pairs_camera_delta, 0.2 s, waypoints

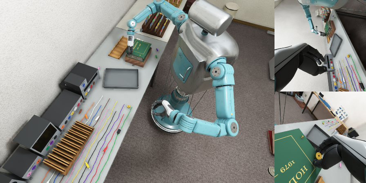R -55 -358 1415, -5 55 83, -13 82 -55, 27, tips 15 26 124, 24 68 126, 6 68 125. L 96 107 909, -71 28 64, 4 93 -36, 15, tips 15 -32 125, 24 -62 125, 6 -62 126. Base. Camera 1110, 5 -55 -83

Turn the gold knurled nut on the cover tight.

R: position x=-1 y=+1 z=-1 rotation rx=+1.2 ry=-14.6 rz=-21.7 grip=+1 thumb thumb_x=+0 thumb_y=+0 thumb_z=+0 index index_x=+0 index_y=+0 index_z=+0 middle middle_x=+0 middle_y=+0 middle_z=+0 | L: position x=+0 y=+0 z=+0 thumb thumb_x=+0 thumb_y=+0 thumb_z=+1 index index_x=+0 index_y=+0 index_z=+0 middle middle_x=+0 middle_y=+0 middle_z=+0 | base forward=+0 left=+0 turn_left=+0.0
